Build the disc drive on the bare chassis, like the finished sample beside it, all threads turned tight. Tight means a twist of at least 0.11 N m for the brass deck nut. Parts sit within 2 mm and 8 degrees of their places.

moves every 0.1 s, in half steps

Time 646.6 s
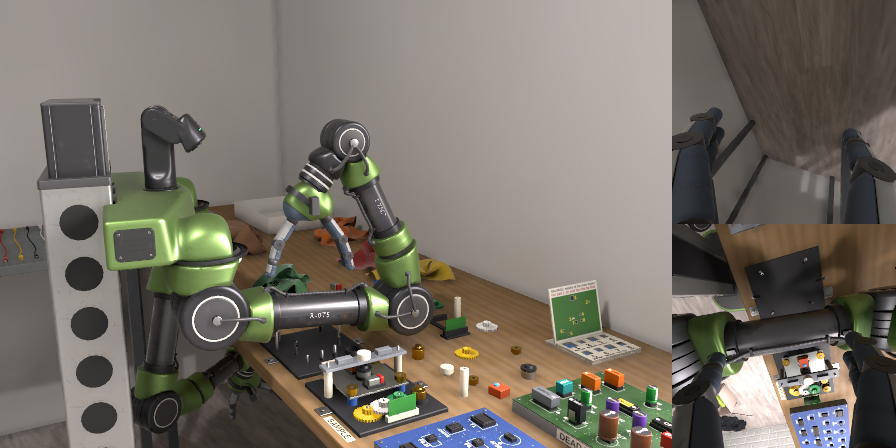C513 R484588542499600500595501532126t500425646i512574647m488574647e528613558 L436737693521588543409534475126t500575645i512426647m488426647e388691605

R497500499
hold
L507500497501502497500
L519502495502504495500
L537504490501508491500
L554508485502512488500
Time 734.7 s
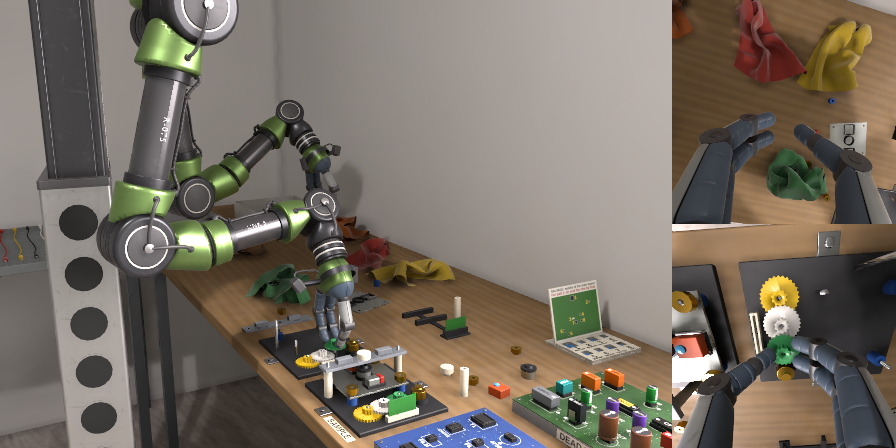C513 R495624542499600502452498588017t500483645i512517647m488517647e417567506 L491584675524596514558497419020t500520646i512482647m488482647e410571632

hold
hold
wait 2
R499504498
R499508498
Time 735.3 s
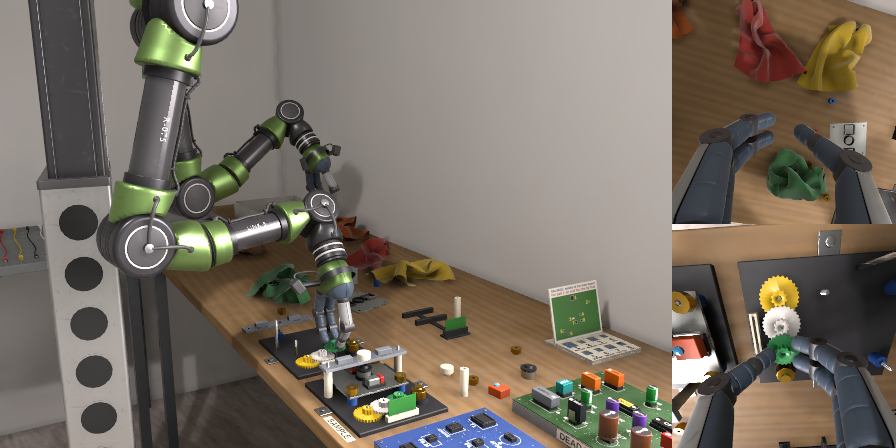C513 R495625542499600502452498588017t500483645i512517647m488517647e417567506 L491584675524596514558497419020t500520646i512482647m488482647e410571632

R497512499
R498514501m500488495
Rt500511496i500491497m500491497
Rt500503499i500497499m500497499
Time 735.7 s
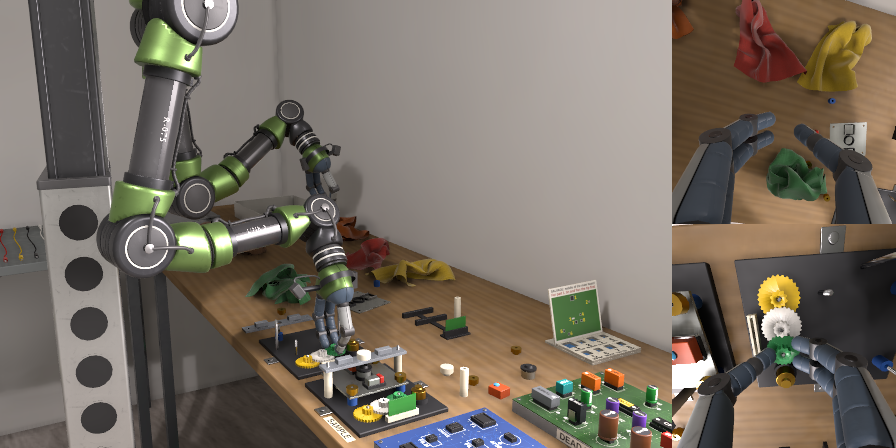C513 R495627542499600501452498588017t500483645i512517647m488517647e417567506 L491584675524596514558497419020t500520646i512482647m488482647e410571632

Rt500498500i500501499m500501499
Ri500502500m500502500
Rt500497501i500502500
hold
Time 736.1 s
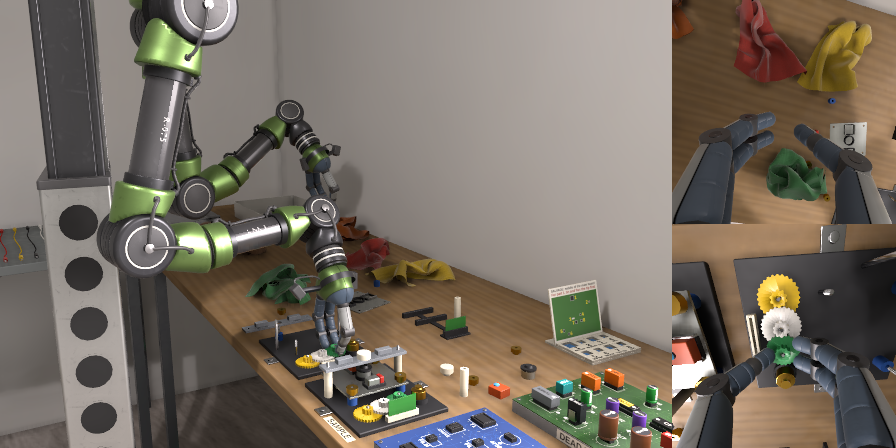C513 R495627542499600502452498588019t500481645i512518647m488518647e417567506 L491584675524596514558497419020t500520646i512482647m488482647e410571632

hold
Rt500498500
hold
hold
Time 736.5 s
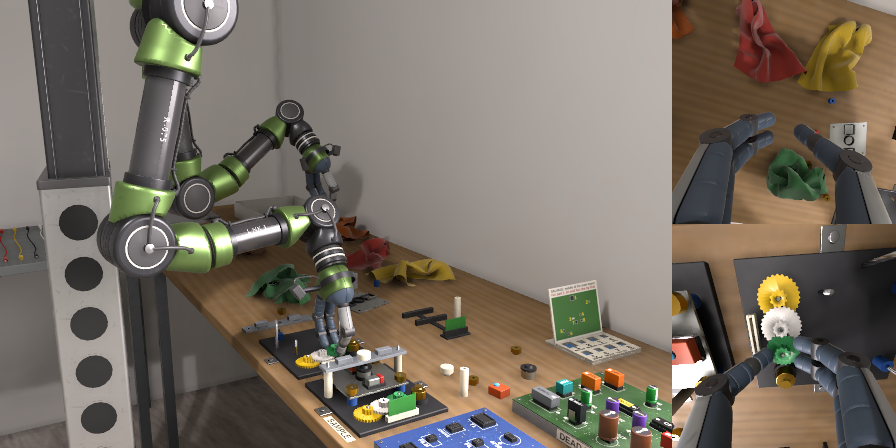C513 R495627542499600501452498588022t500480646i512519647m488518647e417567506 L491584675524596514558497419020t500520646i512482647m488482647e410571632

R499478498
R499452498
R499416498t500501500
R497394499502500499500
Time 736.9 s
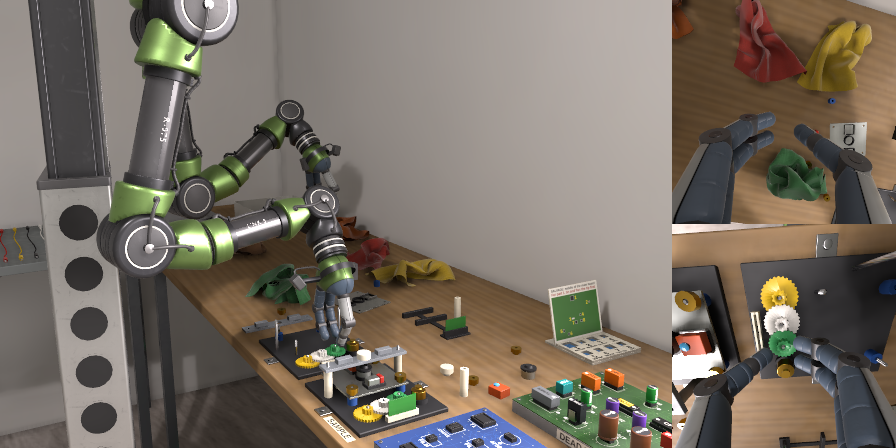C513 R495621542499600502452498588022t500479646i512519647m488518647e417567506 L491584675524596514558497419020t500520646i512482647m488482647e410571632

R496396500503500497500
R495418498502500495500
R497450497
hold
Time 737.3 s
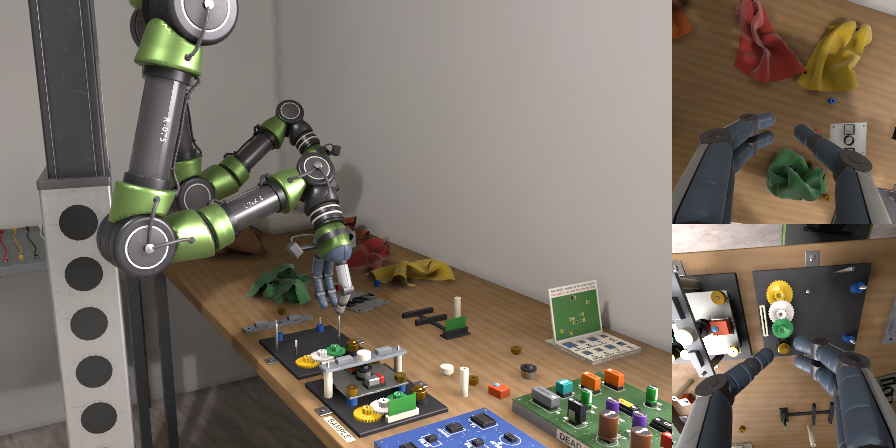C513 R495606542501600503452498588021t500480646i512519647m488518647e417567506 L491584675524596514558497419020t500520646i512482647m488482647e410571632

hold
hold
R498498501
hold
hold
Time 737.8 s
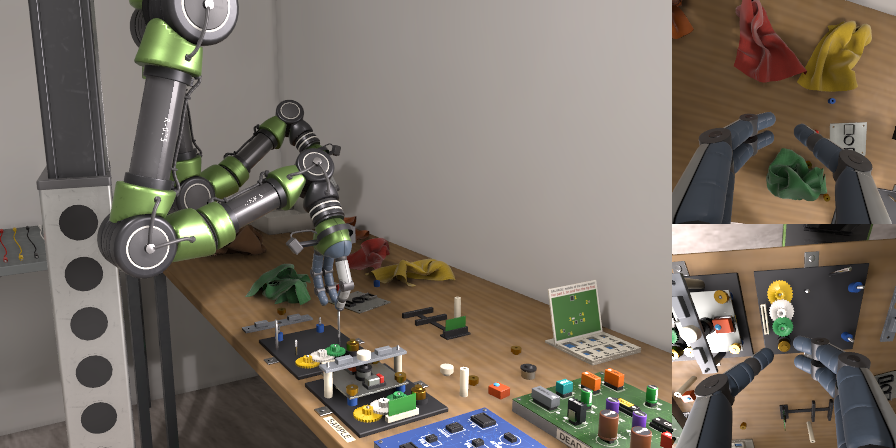C513 R495605542501600503452498588021t500480646i512519647m488518647e417567506 L491584675524596514558497419020t500520646i512482647m488482647e410571632

B502497503
B509487511
B517473523
R506504493502500499500 B524462532
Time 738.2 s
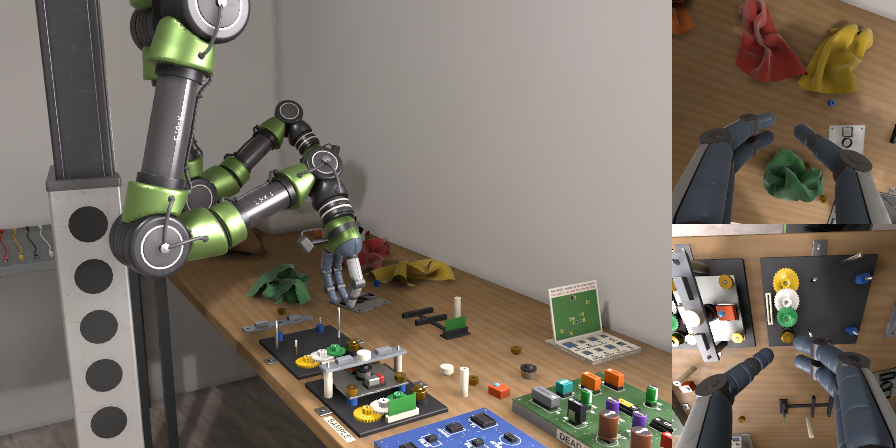C513 R502604541502600502447499585021t500480646i512519647m488518647e425567503 L492584675524596514562496422020t500520646i512482647m488482647e413571628

B528457536
B529458536
B525464531
B517474522
